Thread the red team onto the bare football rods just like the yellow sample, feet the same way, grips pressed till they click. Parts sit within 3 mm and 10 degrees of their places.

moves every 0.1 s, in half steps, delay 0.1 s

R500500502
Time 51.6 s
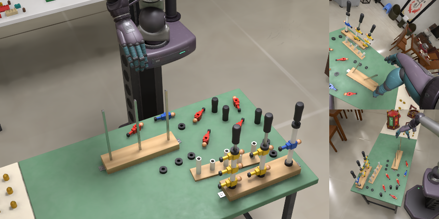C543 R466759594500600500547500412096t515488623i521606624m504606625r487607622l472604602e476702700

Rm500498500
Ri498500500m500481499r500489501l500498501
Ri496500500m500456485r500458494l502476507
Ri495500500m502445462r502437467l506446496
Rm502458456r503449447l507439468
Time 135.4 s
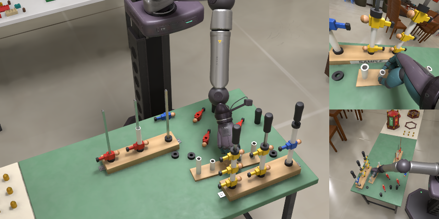C543 R555856566534594497490500401013t515528624i515568625m506544574r490540566l478539559e541739650

Rt500504500i500496500
Rt500504500i500496500
Rt500505500i501496500
Rt500499500i500497500
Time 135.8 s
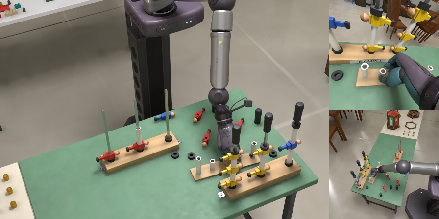C543 R555856566534594497490500401006t515532625i515564625m506544574r490540566l478539559e542740650

Rt501506498i501494498m500500499r500500499
Rt501513495i501488496m500500497r500500497l501500498
Rt502519493i503484494
Rm500500497r500500497l501501497
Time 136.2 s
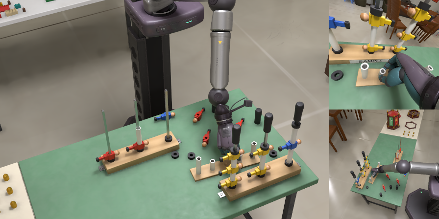C543 R555856566534594497490500401004t515534624i515562625m506544573r490540564l479539558e542740650

R498488500t501511497i502489497m500500497r500500497
R498466500t500506498i500494498m500500497l501501498
R487438502m500500497r500500497l500500498
R469412503500502500500t501507498m500500497l500500498
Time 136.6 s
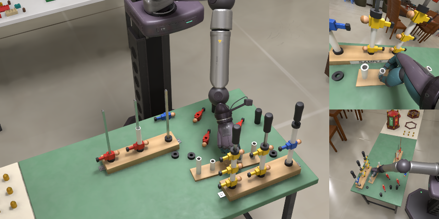C543 R555854566534594497490500401004t515534624i515562625m506544569r490540561l479540555e541738650

R436398505500504500500m500500497r500501497l500500498e453402504
R402392505500508500500e440396503
R373392507500510498500m500500497r500501498l500501498e426396503
R359394507500510498500e412396502
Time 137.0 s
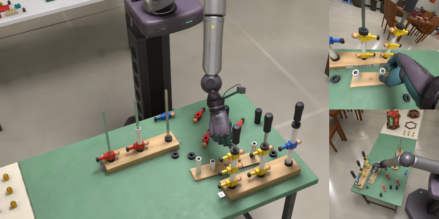C543 R545838566533594495487500401004t515534624i515563625m506544566r490541558l479540553e535724651

R354396508500510498500t501509498i501491498m500501498r500501499e402400505
R352396508500510500500t501507498i501493498r500501499l500501499e392402511
R352396510500512500500e385406518
R352394510502512500500r500501499e384412526
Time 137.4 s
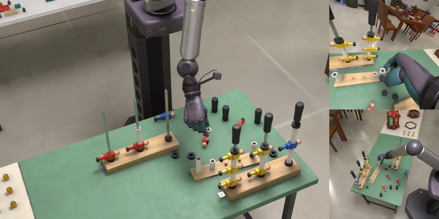C543 R522821567534594493481500402005t515534624i515563625m507545563r490542557l478542552e521707652

R352394510502512500500e390420533
R352396508500510500500
R352396508500510500500
R354398510500510500500
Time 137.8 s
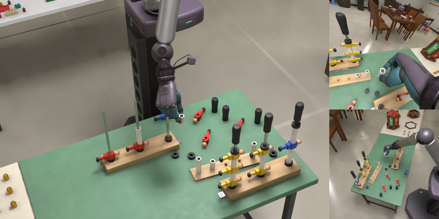C543 R498804568533594491474500403005t515534624i515562625m507545563r490542556l478542551e503694657

R350402509502512500500
R346408511502512500500
R339422512502512500500
R333436510500512500500
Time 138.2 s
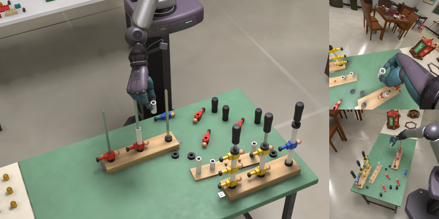C543 R474789569533594489468500405005t515534624i515562625m507545563r490542556l478542551e495687663

R330454510500514502500
R328472509500514502500
R337486511500512500500
R356494510500512500500
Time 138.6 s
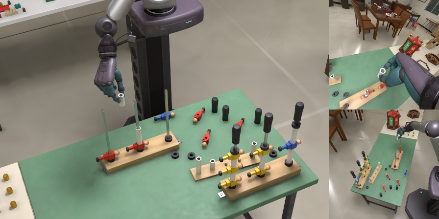C543 R447782570532594487461500408005t515534624i515562625m507545563r490542556l478542551e488688661

R384498510e446522474
R417500507500506500500
R448500505
hold
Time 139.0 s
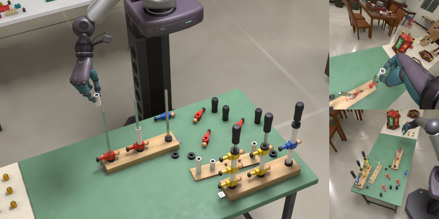C543 R429781571531594486457501410005t515534624i515562625m507545563r490542556l478542551e480691657

R491498503498502502500
hold
hold
R500498502500500500500
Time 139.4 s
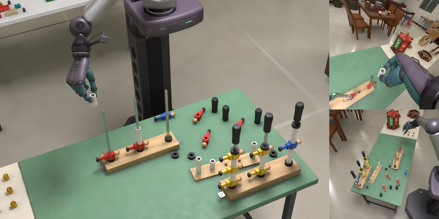C543 R427782571531594485456500410005t515534624i515562625m507545563r490542556l478542551e478692656

hold
hold
R516500499
R534502494
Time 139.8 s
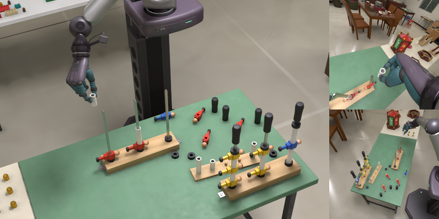C543 R427782571531594485457500410005t515534624i515562625m507545563r490542556l478542551e478692656

R542506491
R538510493
R523512496
R513516498
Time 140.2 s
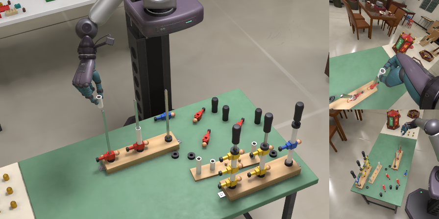C543 R432783569531594485457500410005t515534624i515562625m507545563r490542556l478542551e481692656

R504518501
R502520502
R499522504
R500528502
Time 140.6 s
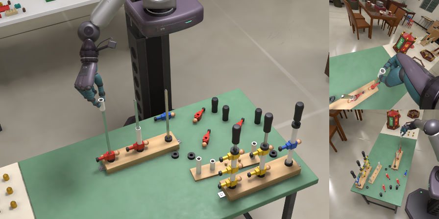C543 R433786569531594485457500410005t515534624i515562625m507545563r490542556l478542551e481692655

R500548502
R500574502
R500608502
R500636502
